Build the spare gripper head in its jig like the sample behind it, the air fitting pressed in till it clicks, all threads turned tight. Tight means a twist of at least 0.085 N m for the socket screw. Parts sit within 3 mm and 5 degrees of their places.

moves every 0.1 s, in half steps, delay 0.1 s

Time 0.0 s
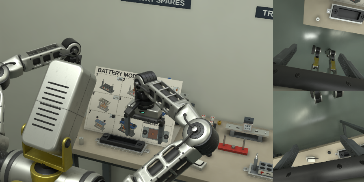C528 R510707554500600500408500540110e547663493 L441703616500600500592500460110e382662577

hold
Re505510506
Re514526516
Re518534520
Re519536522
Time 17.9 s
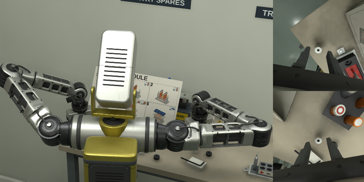C528 R569760625500600500591500542043e613707568 L444760638500600500591500542044e380679616

hold
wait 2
L500514500
L499530498
L499534498e499522512
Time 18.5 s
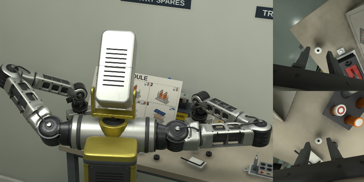C528 R569760625500600500591500543043e613707568 L444762638500600500591500542044e380680616

L500530500e497532512
L500520500e497524508
L500510500e497512503
Le498504501
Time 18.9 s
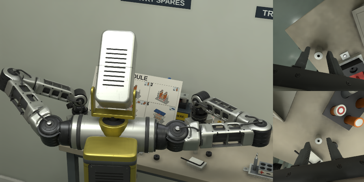C528 R569760625500600500590500543043e613707568 L443768637500600500591500542044e380685619

hold
hold
L500500500500500500460
L500500500500500500460
L500500500500500500460
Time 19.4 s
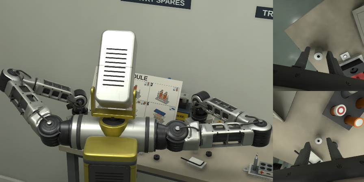C528 R569760625500600500590500543043e613707568 L444768637500600500591500542043e379686619

L500500500500500500481
hold
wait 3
L505476502
L517452503
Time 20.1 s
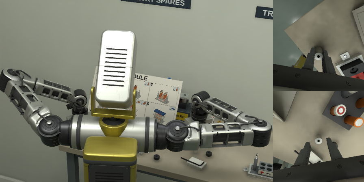C528 R569760625500600500591500543043e613707568 L444768637500600500591500542019e379686619

L545446508
L575454515e566464534
L589468517e582470542
L589484517e582484540
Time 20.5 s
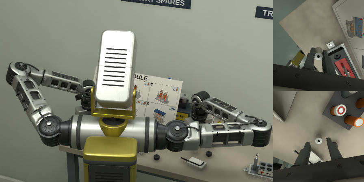C528 R569760625500600500591500543043e613707568 L456757640500600500591500542019e387680622

R500500500 L572506514e568498535
L552520509
L527520506
L507514501
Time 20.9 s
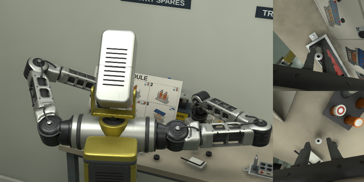C528 R569760625500600500590500543043e613707568 L470759643500600500591500542019e403679630

hold
L498502501
hold
hold
L500508500
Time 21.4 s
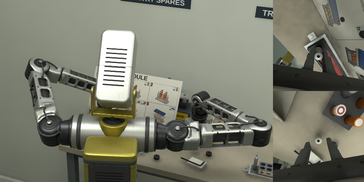C528 R569760625500600500590500543043e613707568 L470760643500600500591500542019e404680631

L500514500
L500514500
L500512500
hold
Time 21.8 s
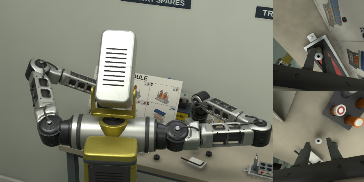C528 R569760625500600500591500543043e613707568 L470762643500600500591500542019e404681632

hold
L500502500500500500513
hold
hold
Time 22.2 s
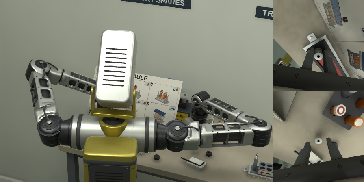C528 R569760625500600500591500543043e613707568 L470763643500600500591500542032e404681632

hold
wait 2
R500516500 L500480500
R500530500 L497458499
R501534497 L484442498
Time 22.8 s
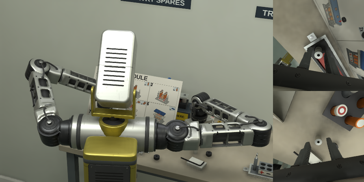C528 R569763625500600500591500543043e613707568 L470760643500600501591500542032e404680631

R500530500 L464436498
R500518500 L439436497e438476455
R500508500500500500460 L421442494498500501500e425484446
R499504498500500500460 L410450494e419498442
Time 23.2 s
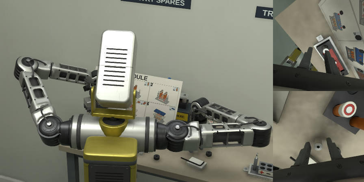C528 R569768625500600500590500543042e613708568 L460746642500600501591499542032e394675624

R500502500500500500472 L405456494e418508438
L405462494e424516438
R500500500 L408468495e433522438
L412474495
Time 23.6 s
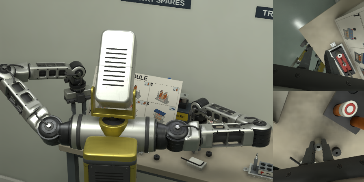C528 R569768624500600500590500543018e613708568 L439737641501600500591499542032e376677611

L419480495
L432496495
L448512497
L471518500
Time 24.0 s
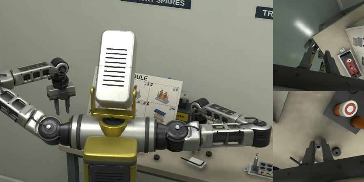C528 R569768624500600500590500543018e613708568 L423734639501600500591499542032e365684599

L489514500
hold
L500502500
hold
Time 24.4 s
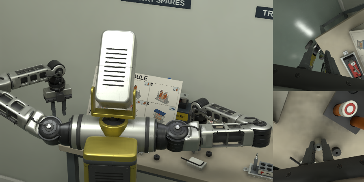C528 R569768624500600500591500543018e613708568 L421736639500600500591500542032e363687597

hold
R489478500
R475456503
R445454505
R417462506
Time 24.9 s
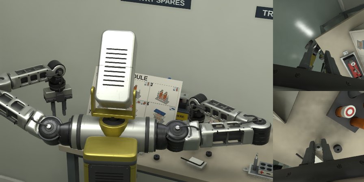C528 R565762625500600500591500542018e613706570 L421736639500600500591500542032e363687597

R402472507e475446590
R398482508
R397488509
R397492509
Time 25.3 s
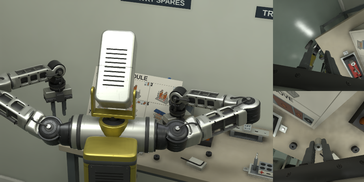C528 R543757626501600500590499543018e607696589 L421737639500600500591500542032e363687597

R400494507
R405496508e427462581
R412500509e429472571
R420504507e429484562
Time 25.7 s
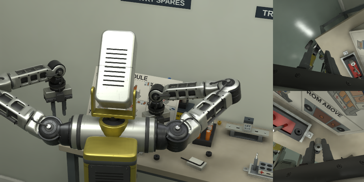C528 R522756628501600500590499543018e592687609 L421736639500600500591500542032e363687597

R433514506
R447520504
R470518502
R492514501
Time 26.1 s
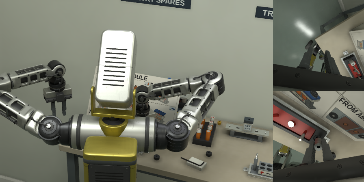C528 R508759629500600500590500543018e578685621 L421737639500600500591500542032e363686597

hold
hold
R500500500
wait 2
R500508500
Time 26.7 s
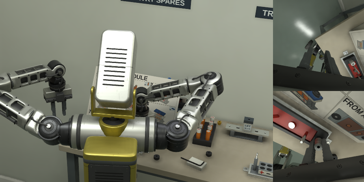C528 R508760629500600500591500543018e577686622 L421736639500600500591500542032e363686597

R500514500
R500514500
R500510500
hold
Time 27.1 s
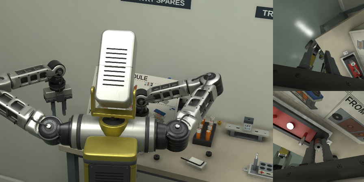C528 R508762629500600500591500543018e577687623 L421737639500600500591500542032e363686597

hold
R500502500500500500514
hold
hold
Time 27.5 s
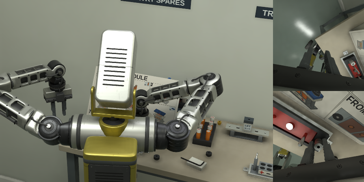C528 R508763629500600500590500543032e577687623 L421736639500600500591500542032e363686597

hold
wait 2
R500478500
R504458500500500500503
R527446501502504499500
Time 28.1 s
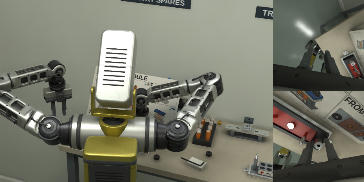C528 R508760629500600500591500543032e577687622 L421737639500600500591500542032e363687597

R554444502500510500506
R580452503500514500500
R598468504500516500503e580506418
R607478505499518498500
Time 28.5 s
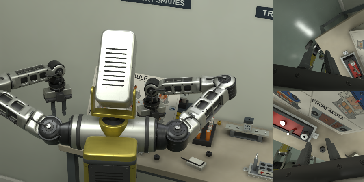C528 R525748630500600501594500534041e593684607 L421737639500600500591500542032e363687597

R610484506499518498504
R610488506500518500500
R611490507499520498503
R611492512499520498500
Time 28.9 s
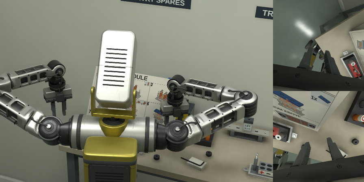C528 R546745631499600500598501522048e605691592 L421736639500600500591500542032e363687597

R610492516499518498504
R610490521499518498500
R609490523499520498504
R609492528501520497500
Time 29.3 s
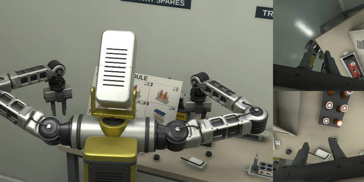C528 R570743635499600500600501507056e611699578 L421736639500600500591500542032e363687597

R606492531501520497503
R606490536499518498500
R606490540499518498504e497488508
R603492544501518497500
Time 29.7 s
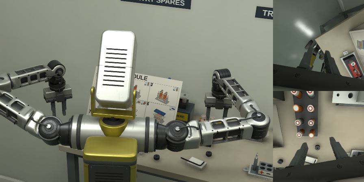C528 R593741642499600500600501493063e612702574 L421736639500600500591500542032e363687597

R599490545501520497503
R595494545501518497500
R590496545501516497500
R584500541501516497500
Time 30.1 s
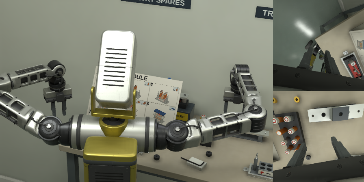C528 R614740651499600500598501479066e611699579 L421736639500600500591500542032e363687597

R578506537501514497504
R568516533501512497500
R552522527501510497500
R530522517
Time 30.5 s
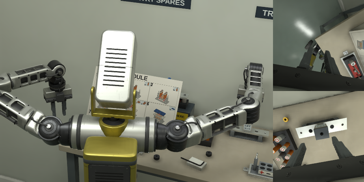C528 R630742658499600500595501469070e607696590 L421736639500600500591500542032e363687597

R510518507499502498500
hold
R501502502
hold
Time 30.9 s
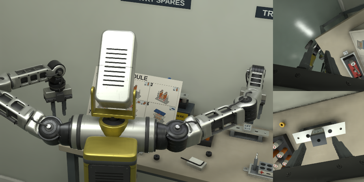C528 R633745659500600500595500468070e606697593 L421736639500600500591500542032e363687597

hold
R500518500
R500536500
R502546499
R502542499e502508495
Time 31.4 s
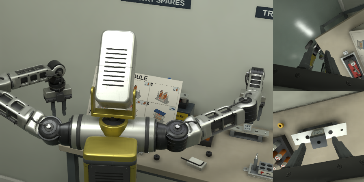C528 R633748660500600500595500468070e606698593 L421737639500600500591500542032e363687597

R500530500e501502497
R498514501
R500506500
hold
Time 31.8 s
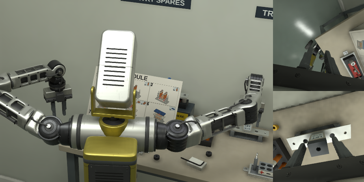C528 R633755659500600500595500468070e606699592 L421736639500600500591500542032e363686597

hold
R498500501500500500460
R498500501500500500460
R500500500500500500460
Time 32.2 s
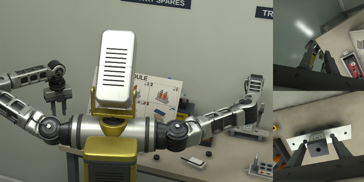C528 R633755659500600500595500468066e606699592 L421737639500600500591500542032e363687597

R500500500500500500460
hold
hold
R499476498
R492452493
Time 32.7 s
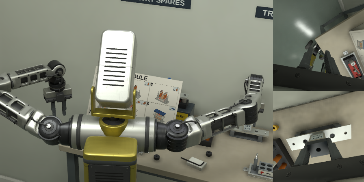C528 R633755659500600500595500468042e606699592 L421737639500600500591500542032e363687597

R464434472
R434430451
R416444435
R406464426
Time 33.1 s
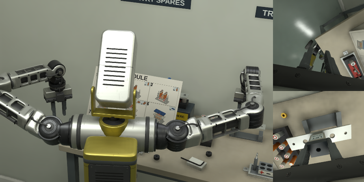C528 R623742652500600500595500468042e609698584 L421736639500600500591500542032e363687597

R401478421
R399484420
R395488422
R395488427
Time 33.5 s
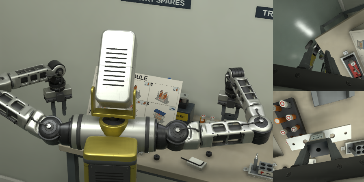C528 R601737635501600501595500468042e613704568 L421736639500600500591500542032e363686597

R390488435
R385488444498502501500
R379488455
R375488466
